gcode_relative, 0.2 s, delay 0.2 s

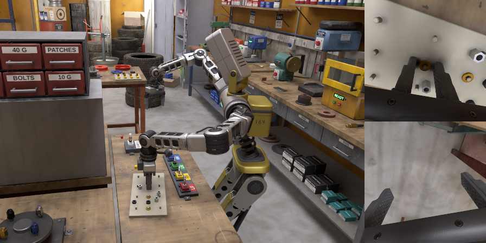R 478 -355 132, 0 0 -100, 75 66 0, 110. L 436 362 24, 0 0 -100, -19 98 0, 29. Base. Camera 307 1503 757, 0 -93 -36, -100 -1 4

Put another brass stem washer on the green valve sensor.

T2 G91 G1 X0.0 Y0.0 Z0.0 A0.0 B0.0 C0.0 S0.1
